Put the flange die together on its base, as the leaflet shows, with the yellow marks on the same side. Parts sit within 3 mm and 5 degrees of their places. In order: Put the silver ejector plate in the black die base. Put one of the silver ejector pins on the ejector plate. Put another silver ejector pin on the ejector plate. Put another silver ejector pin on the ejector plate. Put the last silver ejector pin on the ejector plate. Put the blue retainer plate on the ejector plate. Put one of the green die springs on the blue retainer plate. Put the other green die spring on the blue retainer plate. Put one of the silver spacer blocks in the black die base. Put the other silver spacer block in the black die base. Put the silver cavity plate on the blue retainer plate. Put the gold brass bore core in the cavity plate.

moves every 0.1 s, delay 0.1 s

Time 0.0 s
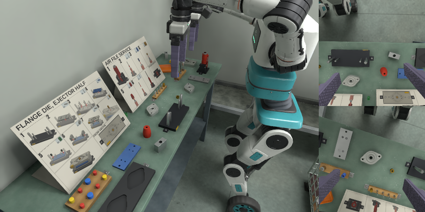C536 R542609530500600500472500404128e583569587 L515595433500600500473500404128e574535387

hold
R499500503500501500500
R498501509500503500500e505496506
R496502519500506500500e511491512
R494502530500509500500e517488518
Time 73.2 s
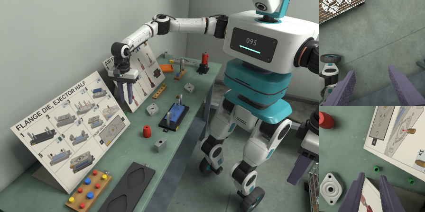C536 R456658466500600500405500530030e499581526 L597638346500600500433500426067e669588355

R495521502500509500500
R495526501
R497523501
R499516500
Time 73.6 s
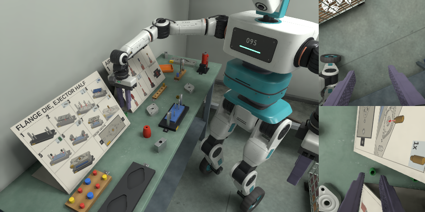C536 R453667467500600501410500544030e499586524 L597638346500600500433500426067e669588355

hold
R500502500
hold
hold
R500504500
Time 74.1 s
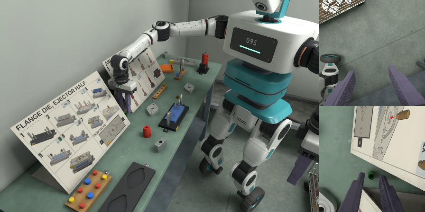C536 R453671467500600500410500544030e499588524 L597638346500600500433500426067e669588355

R500508500
R500512499
R500514499
R500512500
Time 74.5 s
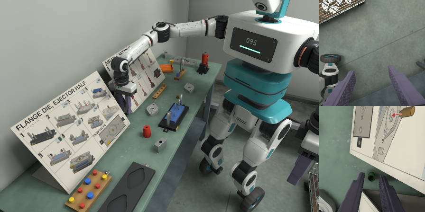C536 R453675467500600500410500544030e499589523 L597638346500600500433500426067e669588355

R500509500
R500505500
hold
hold
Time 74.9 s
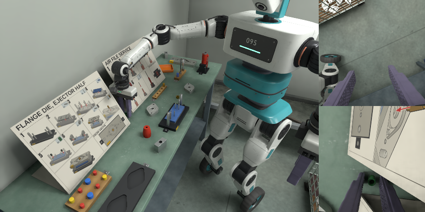C536 R453679467500600500410500544030e499591522 L597638346500600500433500426067e669588355

R500500500500500500470
hold
hold
hold
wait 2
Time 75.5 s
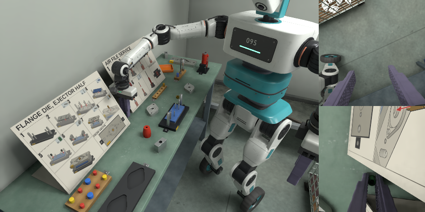C536 R453679467500600500410500544014e499591522 L597638346500600500433500426067e669588355

R500498500
R500493500
R500485500
R500471500
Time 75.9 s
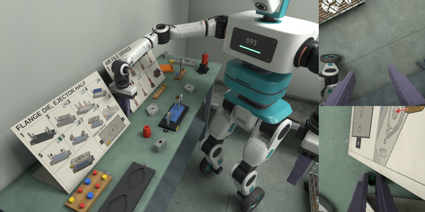C536 R453677467500600500410500544014e499591522 L597638346500600500433500426067e669588355

R503460501e498478510
R517460503e500476519
R532466504e502478528
R543476506e503483530
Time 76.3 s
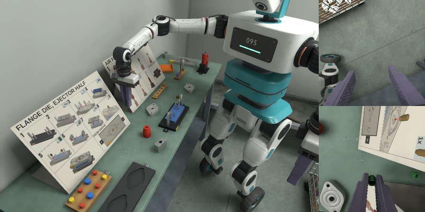C536 R458661467499600500410499544014e499582528 L597638346500600500433500426067e669588355

R550486507
R553491508
R553491508
R553491507
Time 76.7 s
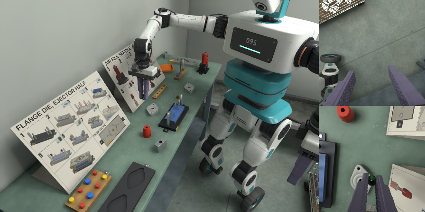C536 R480654471499600500410499544014e500577541 L597638346500600500433500426067e669588355

R554491507
R554491508
R553491507e503493507
R552494507e502493503
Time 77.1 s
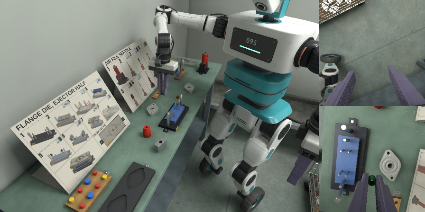C536 R504649474499600500410499544014e502575548 L597638346500600500433500426067e669588355

R550500506e500497500
R535515504e498504496
R518527502e497510495
R508526501e498509495
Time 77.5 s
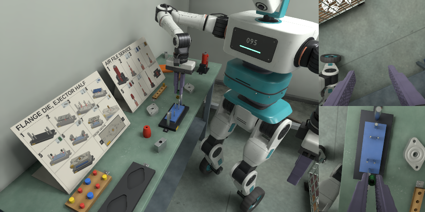C536 R521653477499600500410499544014e503573549 L597638346500600500433500426067e669588355

R502517500e499506497
R500507499e499505501
R500502500e500501499
hold
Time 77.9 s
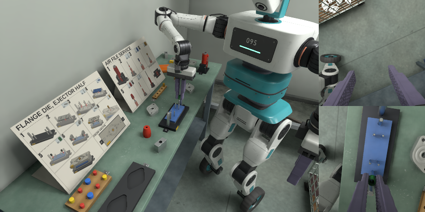C536 R522659477500600500410500544014e502577547 L597638346500600500433500426067e669588355

R500500500
hold
R499502501
R499504501
R500505501
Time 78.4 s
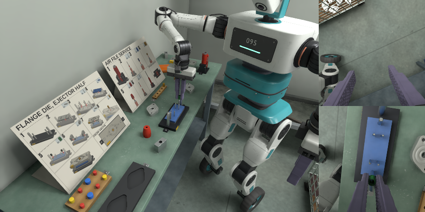C536 R522659477500600500410500544014e502577547 L597638346500600500433500426067e669588355

R500505500
hold
hold
hold
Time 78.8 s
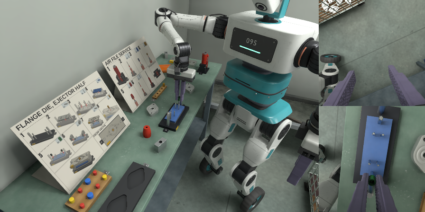C536 R522661477500600500410500544014e502577547 L597638346500600500433500426067e669588355

R500505500
R500511500
R500517500
R500521500
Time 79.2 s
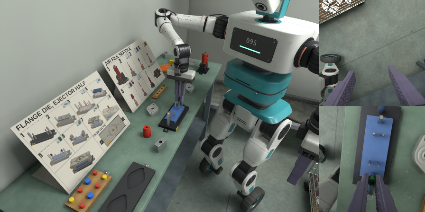C536 R522664477500600500410500544014e502579547 L597638346500600500433500426067e669588355

R500517500
R500510500
hold
hold
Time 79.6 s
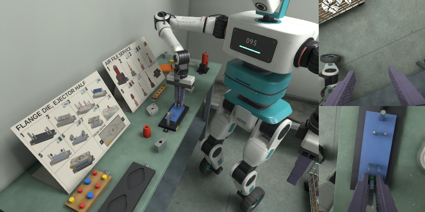C536 R522670477500600500410500544014e501582546 L597638346500600500433500426067e669588355

hold
R500502500500500500515
R500502500500500500513
hold
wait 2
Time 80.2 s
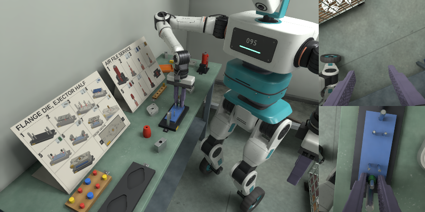C536 R522671477500600500410500544029e501582546 L597638346500600500433500426067e669588355

hold
R500496500
R500491500
R500480500
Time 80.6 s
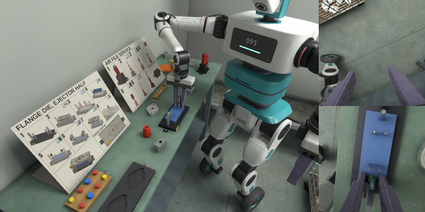C536 R522670477500600500410500544027e501582546 L597638346500600500433500426067e669588355

R500468500
R497464499500500500496
R493468498
R490478497498504501500
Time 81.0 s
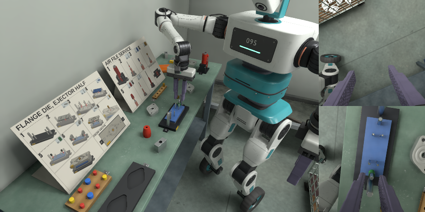C536 R522658477500600500410500544027e502577548 L597638346500600500433500426067e669588355

R488488495495510503500e503495511
R486495494492514505500e505496512
R483499494492515506500
R481500493492515506500
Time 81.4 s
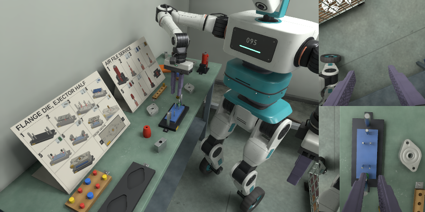C536 R516651475495600493417500555023e504574552 L597638347500600500433500426067e669588355

R480501493492514506500
R480503494493514507500
R479503494493515508500
R479502493493515508500
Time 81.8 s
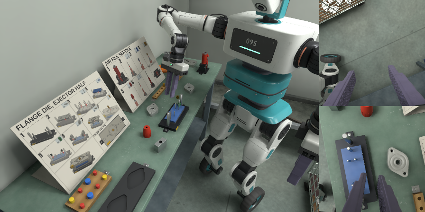C536 R508652472483597484431500573023e505576556 L597638347500600500433500426067e669588355

R479502494494514508500
R479502494495514509500
R478501495495515509500
R478501495496515509500
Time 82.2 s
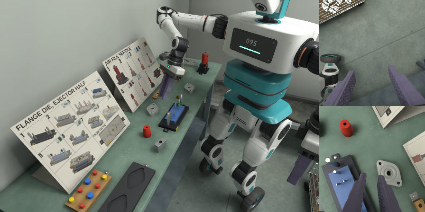C536 R498653469467592480449500586023e504578554 L597638347500600500433500426067e669588355

R478502495496514510500
R479502496497514510500e494501482
R479501497497515510500e494501479
R479501497498515510500e494502477
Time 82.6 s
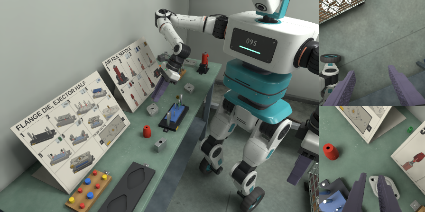C536 R488654467450585485470500595023e502579548 L597638347500600500433500426067e669588355

R479502497499515510500
R479501497499515510500
R480501497499514510500
R480501498500514510500
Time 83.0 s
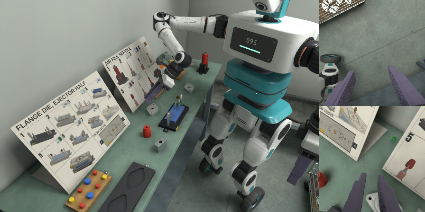C536 R479654465435576496494500600023e499581536 L597638346500600500433500426067e669588355

R480500498501515510500
R480500498501515511500
R481501498502514510500
R481501499503514510500e503505469
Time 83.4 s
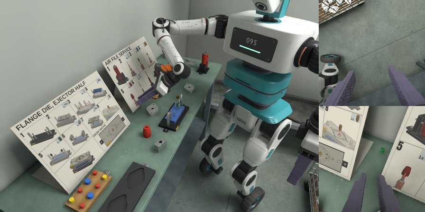C536 R470655464425565513517500599023e499585523 L597638346500600500433500426067e669588355

R482501500503514510500e505501466
R481502500503512509500e506502470
R480505502502509506500e504504483
R479510506501505503500
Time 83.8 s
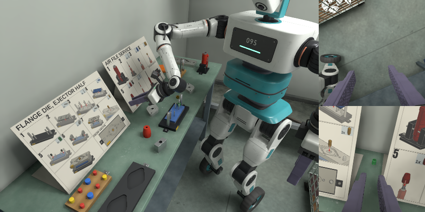C536 R461655464421553532537500593023e501587509 L597638346500600500433500426067e669588355

R476513509
R474515512
R476516512
R478514510
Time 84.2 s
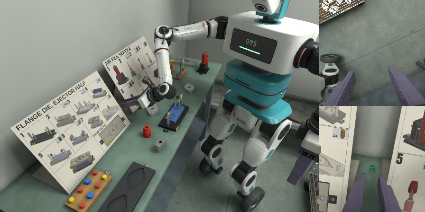C536 R451661468421550536542500591023e501590509 L597638346500600500433500426067e669589355

R480513509
R480513509
R480513509
R482511508
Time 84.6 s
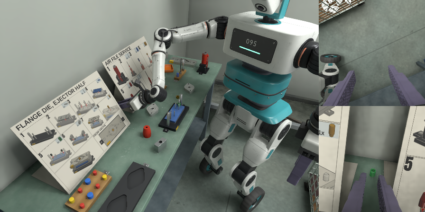C536 R441667472421550536541500591023e501593511 L597638346500600500433500426067e669589355

R486509507
R492505504
R497502501
hold
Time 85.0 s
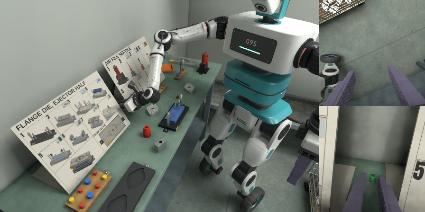C536 R435671475421550536541500591023e501596512 L597638346500600500433500426067e669589355

hold
R498502503
R495504505
R494505505
R494504504
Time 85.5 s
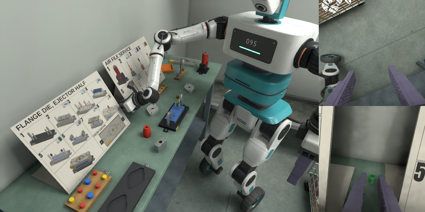C536 R433672476421550536541500591023e501596513 L597638346500600500433500426067e669589355

R494504504
R494504503
R494504502
R495503502
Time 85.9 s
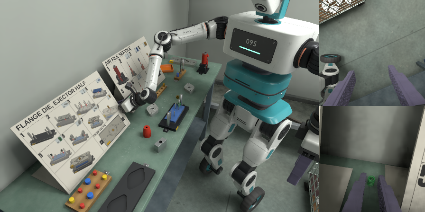C536 R431674478421550536541500591023e501598513 L597638346500600500433500426067e669589355

hold
hold
hold
R500500500500500500495
hold
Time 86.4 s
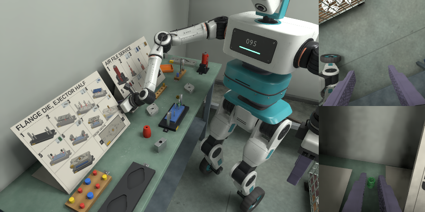C536 R429675479421550536541500591023e501598514 L597638346500600500433500426067e669589355

hold
hold
hold
R500500500500500500495
hold
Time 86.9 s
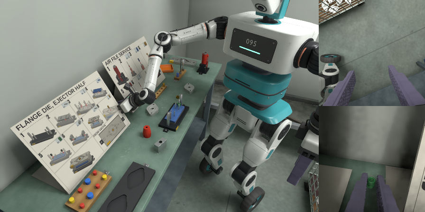C536 R429675479421550536541500591015e501598514 L597638346500600500433500426067e669589355

R500500500500500500495
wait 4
R503498498
R507496496
R511495494e500495495
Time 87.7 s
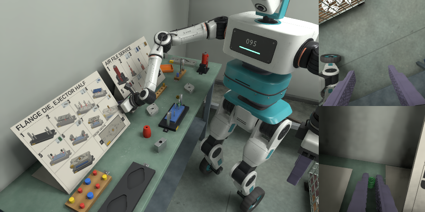C536 R430674478421550536541500591015e501598514 L597638346500600500433500426067e669589355

R515496492500501500500
R519498489499501499500
R522500487499502499500
R522500486500502499500
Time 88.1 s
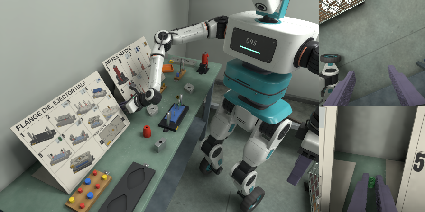C536 R438673474422551536542501591015e501596512 L597638346500600500433500426067e669588355

R521501486
R515502491500501499500
R509503494
R504504497
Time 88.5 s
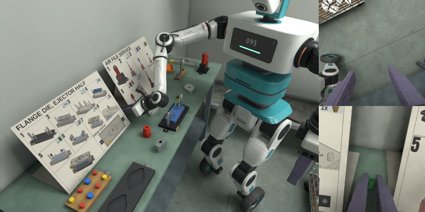C536 R446673469423552537544500590015e503597507 L597638346500600500433500426067e669588355

R502504499
R500503500
hold
R500500500
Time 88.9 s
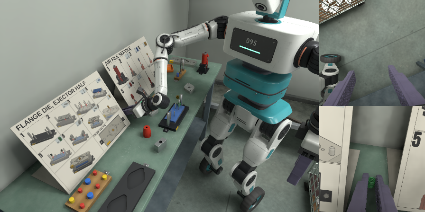C536 R446675468423552537544500590015e503599506 L597638346500600500433500426067e669588355

hold
R500500500500500500515
R500500500500500500512
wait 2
R500500500499500499500
